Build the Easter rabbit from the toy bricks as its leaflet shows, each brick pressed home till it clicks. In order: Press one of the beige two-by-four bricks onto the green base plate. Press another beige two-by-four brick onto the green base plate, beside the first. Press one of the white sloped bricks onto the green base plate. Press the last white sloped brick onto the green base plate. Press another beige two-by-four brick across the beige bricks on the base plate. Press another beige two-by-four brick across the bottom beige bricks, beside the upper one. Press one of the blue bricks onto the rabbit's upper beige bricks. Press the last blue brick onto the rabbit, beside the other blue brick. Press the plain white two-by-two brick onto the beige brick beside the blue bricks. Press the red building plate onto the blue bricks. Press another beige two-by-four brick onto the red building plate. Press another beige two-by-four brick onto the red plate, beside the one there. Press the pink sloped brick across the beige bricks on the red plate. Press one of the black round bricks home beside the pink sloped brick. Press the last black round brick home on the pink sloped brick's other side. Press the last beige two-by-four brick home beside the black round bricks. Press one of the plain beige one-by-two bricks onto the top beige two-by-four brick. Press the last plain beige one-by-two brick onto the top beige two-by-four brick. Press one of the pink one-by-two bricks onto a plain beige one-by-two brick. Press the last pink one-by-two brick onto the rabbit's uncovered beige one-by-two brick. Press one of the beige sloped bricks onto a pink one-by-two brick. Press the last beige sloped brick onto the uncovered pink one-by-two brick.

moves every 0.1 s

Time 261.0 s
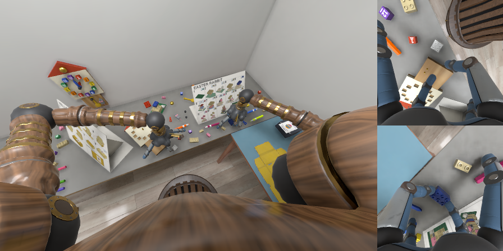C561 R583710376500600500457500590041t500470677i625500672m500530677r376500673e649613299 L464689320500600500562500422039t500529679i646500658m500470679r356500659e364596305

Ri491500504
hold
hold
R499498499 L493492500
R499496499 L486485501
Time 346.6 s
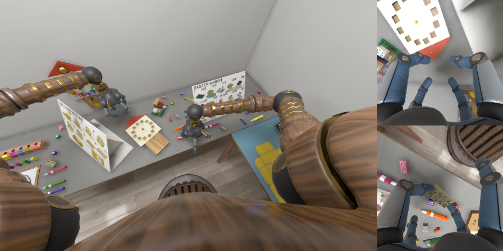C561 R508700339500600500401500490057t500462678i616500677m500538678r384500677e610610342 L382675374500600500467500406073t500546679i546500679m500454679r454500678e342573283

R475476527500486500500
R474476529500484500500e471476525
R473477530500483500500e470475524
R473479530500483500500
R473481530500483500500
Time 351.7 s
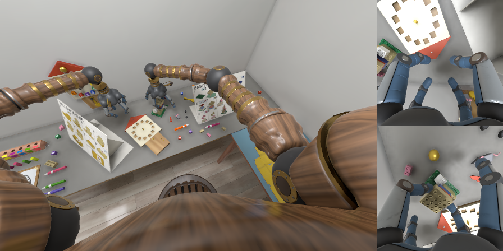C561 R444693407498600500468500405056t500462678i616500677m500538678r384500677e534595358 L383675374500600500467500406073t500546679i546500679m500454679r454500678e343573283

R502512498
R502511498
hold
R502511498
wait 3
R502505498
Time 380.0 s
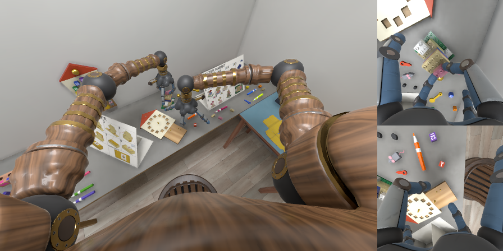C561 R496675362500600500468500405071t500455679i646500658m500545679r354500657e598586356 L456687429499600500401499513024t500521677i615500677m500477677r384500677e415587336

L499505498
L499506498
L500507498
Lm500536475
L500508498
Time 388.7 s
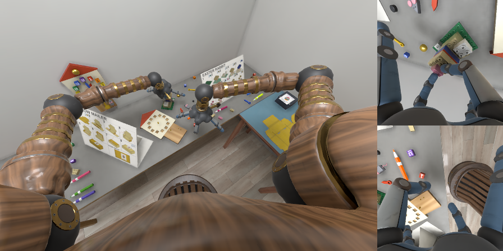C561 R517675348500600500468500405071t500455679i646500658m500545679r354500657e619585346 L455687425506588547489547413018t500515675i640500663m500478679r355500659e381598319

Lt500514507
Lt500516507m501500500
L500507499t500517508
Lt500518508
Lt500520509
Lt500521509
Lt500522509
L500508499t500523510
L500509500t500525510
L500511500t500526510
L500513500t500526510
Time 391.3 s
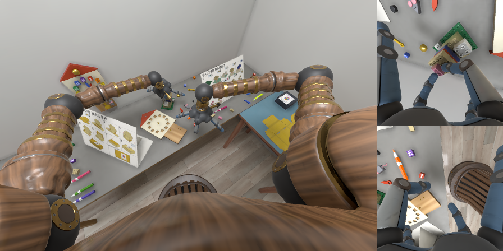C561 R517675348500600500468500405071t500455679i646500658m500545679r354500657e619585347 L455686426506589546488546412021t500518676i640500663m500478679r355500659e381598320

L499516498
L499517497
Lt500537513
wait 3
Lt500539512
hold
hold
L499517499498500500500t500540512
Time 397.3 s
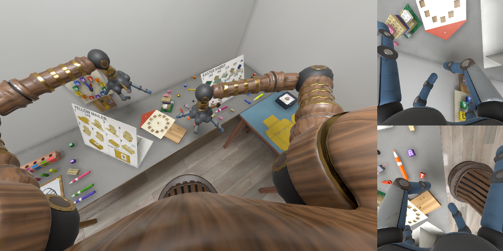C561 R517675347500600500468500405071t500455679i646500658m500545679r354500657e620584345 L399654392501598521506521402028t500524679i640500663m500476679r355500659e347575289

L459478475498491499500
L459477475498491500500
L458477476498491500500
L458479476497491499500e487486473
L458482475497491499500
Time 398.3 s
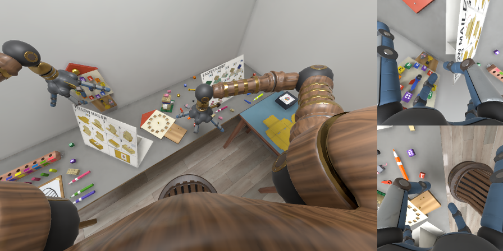C561 R517675348500600500468500405071t500455679i646500658m500545679r354500657e620584346 L350636364498599515539515409028t500524679i640500663m500476679r355500659e331563252

L453497479498491500500e496498479
L452500480499491500500e497500482
L452503481499491500500e497502485
L452504483499491500500e498502489
L452506484499491501500
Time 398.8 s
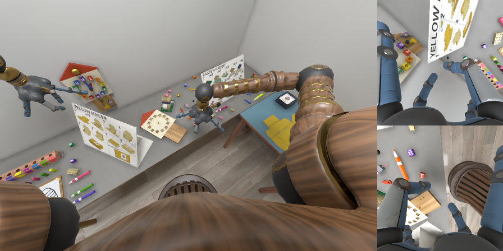C561 R517674348500600500468500405071t500455679i646500658m500545679r354500657e620584346 L323637354497599512555512417028t500524679i640500663m500476679r355500659e330563241

L451508485499491501500
L452512486499491501500e500508500
L454516486499491501500e500505503
L458523487499491501500
L462530489499491501500
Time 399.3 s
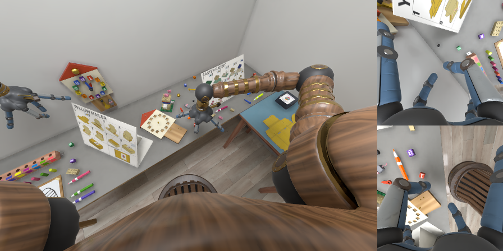C561 R517674348500600500468500405071t500455679i646500658m500545679r354500657e620584346 L297647346495599509568510428028t500524679i640500663m500476679r355500659e330567238

L470537491499491502500
L478544493499491502500e504523509
L487548496500491502500e504523512
L494550498500492502500e505525513
L499548499500493501500
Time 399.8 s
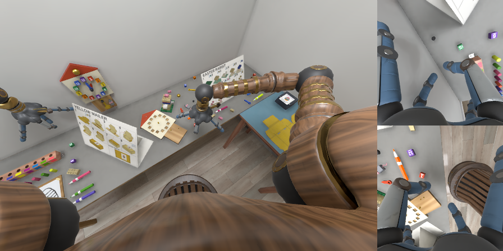C561 R517675348500600500468500405071t500455679i646500658m500545679r354500657e620585346 L287674343493600507579510440028t500524679i640500663m500476679r355500659e331581243

L502544500500494501500
L502539500
L502534499500498501500e506518511
L502529499e506515510
L502524500500499501500e506514510
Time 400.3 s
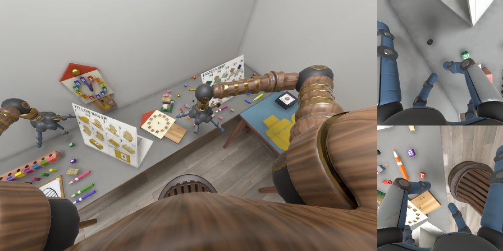C561 R517675348500600500468500405071t500455679i646500658m500545679r354500657e620585346 L287694343492600506582510444028t500524679i640500663m500476679r355500659e335593247

L502519500e506512508
L502514499e504509508
L502507499
hold
hold
hold
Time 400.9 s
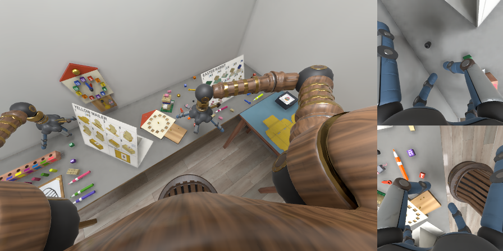C561 R517675348500600500468500405071t500455679i646500658m500545679r354500657e620585346 L287700343491599506582510444028t500524679i640500663m500476679r355500659e336596249

hold
L502499500
L502498501
L502498500
hold
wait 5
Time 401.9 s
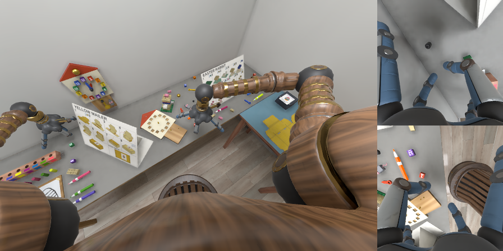C561 R517675348500600500468500405071t500455679i646500658m500545679r354500657e620585346 L287700343491599506582510444028t500524679i640500663m500476679r355500659e336596249

L503499501500505500500t500499500i506500495m500501500
L505500502501511500500t500493497i504500496m500510496r501500500
L507501502501517500500t500498500i505500495m500502500r499500499
L508501502501521500500t500495498i502500498m500507497r499500499
L509501504501523500500t500489494i495500504m500515491r501500500e501501505
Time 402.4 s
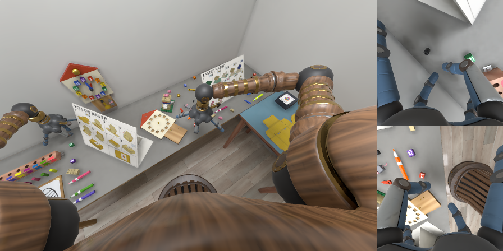C561 R517675348500600500468500405071t500455679i646500658m500545679r354500657e620585346 L289701344493599508570511429020t500520678i644500659m500481677r358500661e336598248

L509502504501523500500t500499500i501500500m500502500r497500497e501501506
L509502504501523500500t500505503m500492504r495500496e501502507
L509502504500522500500i504500497r491500492
L510501508500516500500r495500496
L511502511500509500500
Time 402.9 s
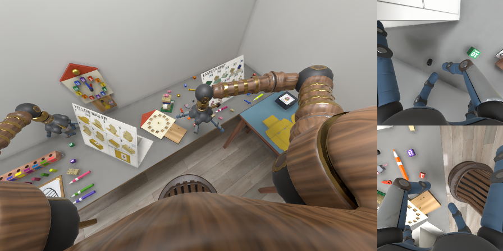C561 R517675348500600500468500405071t500455679i646500658m500545679r354500657e620585346 L295703348498599511531511406022t500521678i646500657m500479678r353500657e337598250

L511502512500507500500
L511501511500506500500r499500499
L510501509501505500500
L507501507501504500500
L504500503500502500500
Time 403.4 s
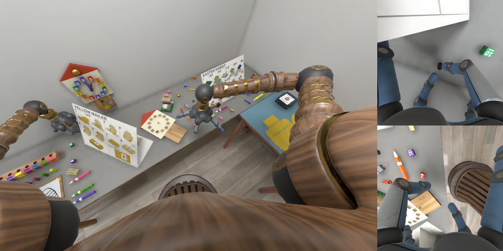C561 R517675348500600500468500405071t500455679i646500658m500545679r354500657e620585346 L299704354499599512521512403023t500521679i646500658m500479678r356500659e338600254

hold
Lm500500501
hold
Lm500500501
hold
hold
Lm500500499
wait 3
L502503499
L502507499m500499501
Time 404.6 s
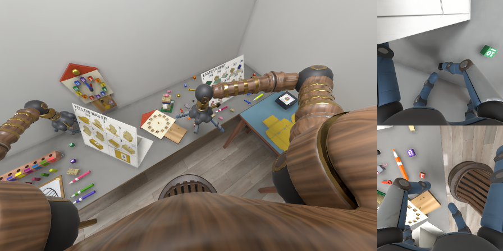C561 R517675348500600500468500405071t500455679i646500658m500545679r354500657e620585346 L299705354499599511520511403022t500521679i646500658m500479678r355500659e338600255

L502508499
L501506499
L501503499m500501500
L501500499
hold
Lt500496500m500506499
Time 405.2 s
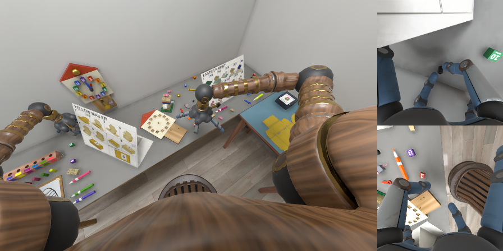C561 R517675348500600500468500405071t500455679i646500658m500545679r354500657e620585346 L300709354499599511520511403022t500521679i646500658m500479679r355500659e339602256

Lm500506500
Lt500496500
Lt500496500m500505500
Lt500498500m500501499
Lt500498498i499500500m500505497r499500499
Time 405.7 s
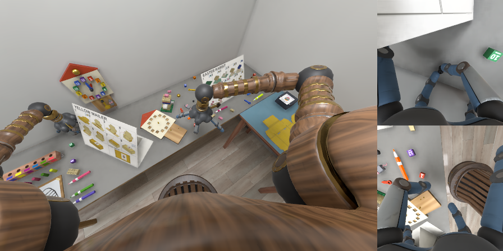C561 R517675348500600500468500405071t500455679i646500658m500545679r354500657e620585346 L300709354499599511520511403013t500516679i646500658m500484680r355500659e339602256

Lt500495496i497500503m500510494r502500502
Lt500493495i493500506m500513493r507500506
Li492500506m500511494r510500508
Li491500507r510500507
Li492500506r508500505
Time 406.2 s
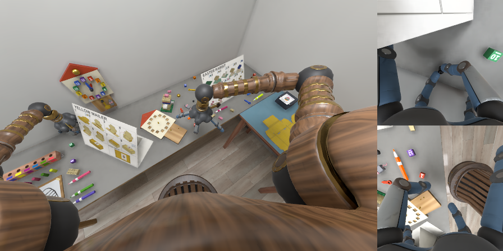C561 R517675348500600500468500405071t500455679i646500658m500545679r354500657e620585346 L300709354500599511520511403011t500516678i635500667m500486678r366500667e339602256

Li492500505r507500505
Li496500503r508500505
hold
Li497500502r503500501
Li499500500r503500501
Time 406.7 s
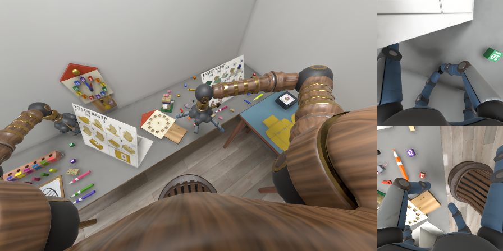C561 R517675348500600500468500405071t500455679i646500658m500545679r354500657e620585346 L300709354499599511520511403011t500516678i629500671m500486678r376500674e339602256

Lr504500502
Lr506500503
hold
L500496498
L499491495r503500501
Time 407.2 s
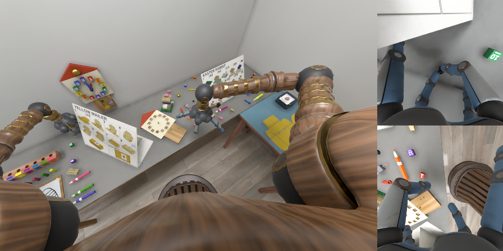C561 R517675348500600500468500405071t500455679i646500658m500545679r354500657e620585346 L300708354499599511520511403011t500516678i623500675m500486678r382500676e339602255

L494487490e496492495
L486487484e495491493
L481485481
L479483480
L478480480
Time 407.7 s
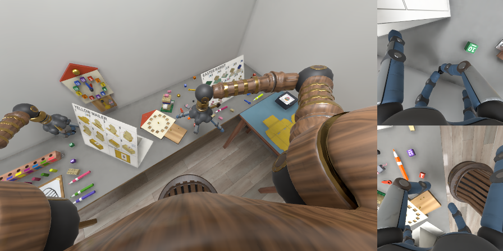C561 R517675348500600500468500405071t500455679i646500658m500545679r354500657e620585346 L291701346499599512520512403011t500516678i623500675m500486678r384500677e336598248

L478477480
L479476482
L480475483e495486495
L486476486
L494478493
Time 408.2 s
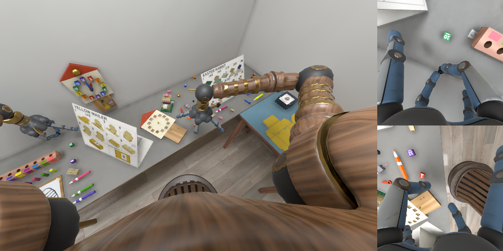C561 R517675348500600500468500405071t500455679i646500658m500545679r354500657e620585346 L280689336499599512520512403011t500516678i623500675m500486678r384500677e333591241

L500477499
L501471500
L501463499500501500500e496481498
L502456499e495476498
L507451501500502500500e495475499
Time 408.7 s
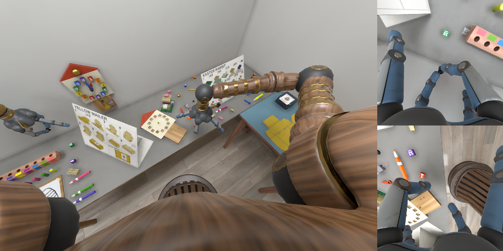C561 R517675348500600500468500405071t500455679i646500658m500545679r354500657e620585346 L280671336499599512519512403011t500516678i623500675m500486678r384500677e331581238

L515450504500503500500e496475498
L523453507500503500500e497476499
L533460510500504499500e498479501
L541467513500504499500
L545473515500504499500
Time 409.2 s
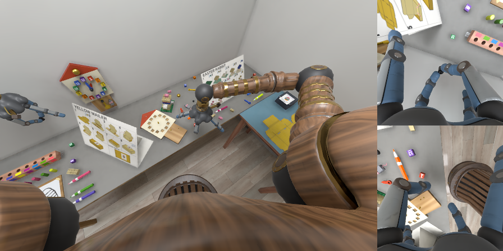C561 R517675348500600500468500405071t500455679i646500658m500545679r354500657e620585346 L294648341500599512513512402011t500516678i623500675m500486678r384500677e329568234

L547478515499504499500e500488510
Re497498502 L549482516499504499500e501490512
L550484517500504499500e501493513
L550485517500504499500e501494515
L551488516500503499500e502494518
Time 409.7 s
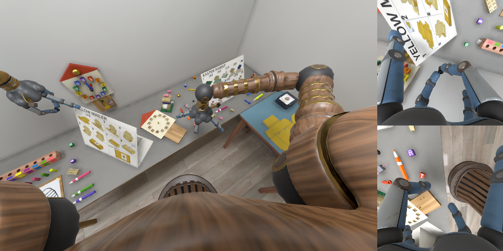C561 R517675348500600500468500405071t500455679i646500658m500545679r354500657e620584346 L318639350501599511507511401011t500516678i623500675m500486678r384500677e330563239

L551488517500503500500e502495519
L551489517500504500500e504496523
L551491517500504499500e504495524
L551494517500504499500e505498527
L550495519500504499500e506499529
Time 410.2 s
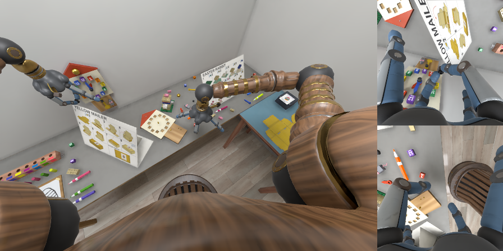C561 R517675348500600500468500405071t500455679i646500658m500545679r354500657e620584346 L348633361501599511499511401010t500516678i623500675m500486678r384500677e331559250

L550501519500504499500e508504534
L550505520500504500500e509505534
L549508521501504500500e511506536
L548512522501503500500e513507537
L547514522500503500500e515510539
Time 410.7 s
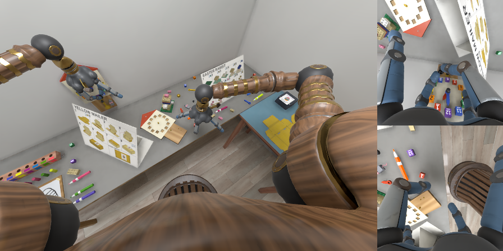C561 R517675348500600500468500405071t500455679i646500658m500545679r354500657e619584346 L375637374502599511492511401010t500516678i623500675m500486678r384500677e336560269

L546516523500504500500e517511539
L544518523501504499500e519512539
L543521523501503499500e521515538
L543520523501502500500
L543520523
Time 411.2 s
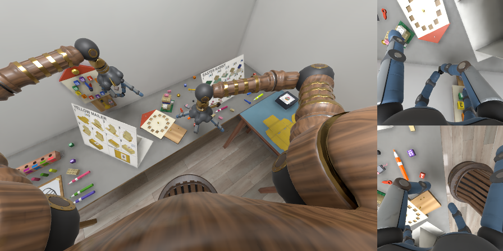C561 R517675348500600500468500405071t500455679i646500658m500545679r354500657e619584346 L399648388503599511487511402010t500516678i623500675m500486678r384500677e346567289

L543520523e528516537
L544519523e530513536
L544518524e532512535
L544517523e535513535
L544515524e536512532
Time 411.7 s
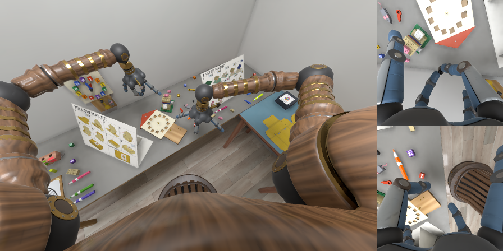C561 R517675347500600500468500405071t500455679i646500658m500545679r354500657e619584346 L423659402503599510487511402010t500516678i623500675m500486678r384500677e362574309

L544515524501501500500e539511532
L544515524e542511531
L544512524e543512528
L542511522e543511525
L538512520e542510522
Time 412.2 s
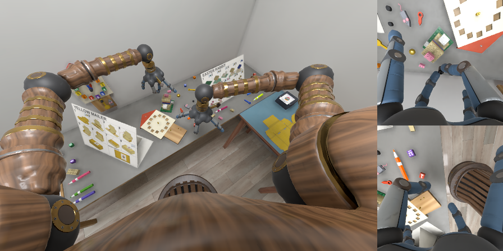C561 R517675347500600500468500405071t500455679i646500658m500545679r354500657e619584345 L445667415503599510486511402010t500516678i623500675m500486678r384500677e384579325

L533511518e539509518
L528510516e536509515
L523510513e532509512
L519512509e527509509
L512512505
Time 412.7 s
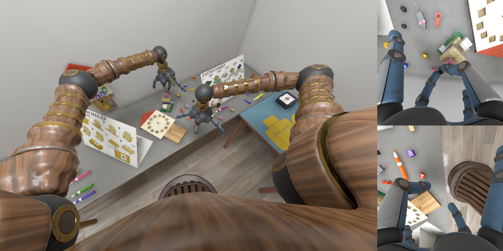C561 R517675347500600500468500405071t500455679i646500658m500545679r354500657e619584345 L462675425503599510486511402010t500516678i623500675m500486678r384500677e402583333

L504512501
L499509499t500492496m500509495
hold
hold
hold
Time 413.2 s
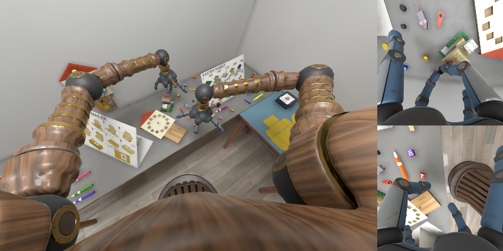C561 R517675347500600500468500405071t500455679i646500658m500545679r354500657e619584345 L464679426503599511486511402010t500516678i623500675m500486678r384500677e404585333

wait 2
L499499499
L498500499
L498500498
L498499498
hold
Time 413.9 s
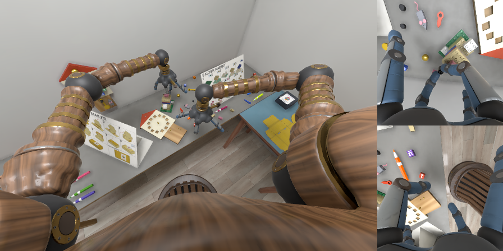C561 R517675347500600500468500405071t500455679i646500658m500545679r354500657e619584345 L463679426503599511486512402010t500516678i623500675m500485678r384500677e403586333

hold
hold
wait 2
L499492494
L498485489
L496483486
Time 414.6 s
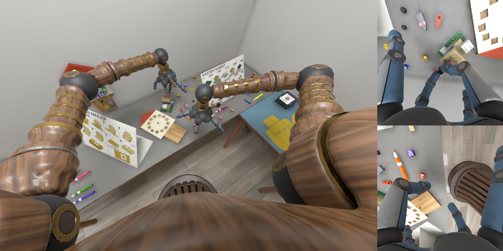C561 R517675347500600500468500405071t500455679i646500658m500545679r354500657e619584345 L463675423503599512486512402010t500516678i623500675m500485678r384500677e400584332

L496487484
L497499489
L499512495e504507500
L500516499e508509501
L500512499e507508501
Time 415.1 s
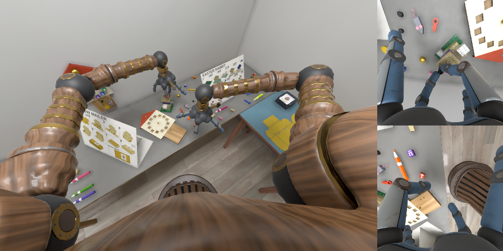C561 R517675347500600500468500405071t500455679i646500658m500545679r354500657e619584345 L462678420503599511486511402010t500516678i623500675m500485678r384500677e397585330

Le505506501
L499500498
hold
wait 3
L500499499
hold
